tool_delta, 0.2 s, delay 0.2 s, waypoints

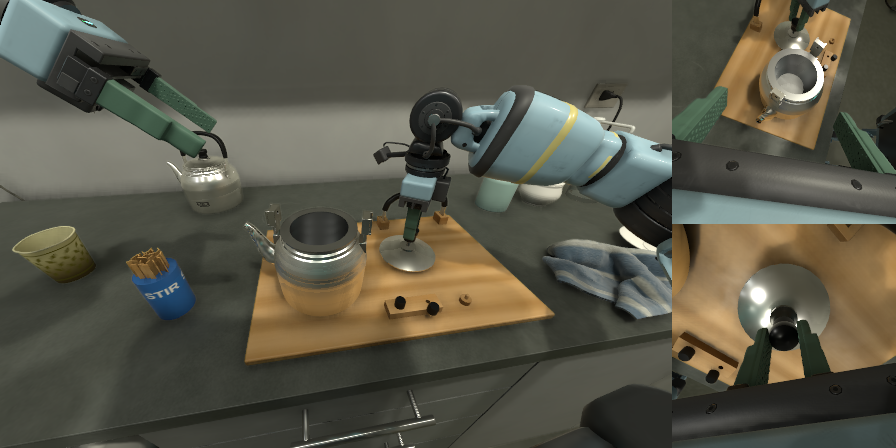R 153 262 369, 1 100 0, 47 -1 88, 28. L -162 56 280, 67 70 23, 32 0 -95, 110. Base. Head -15 34. Camera 347, 0 56 83, 100 0 0

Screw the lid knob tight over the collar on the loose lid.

R500500511500500500474 L500500500 B500500501 E500499
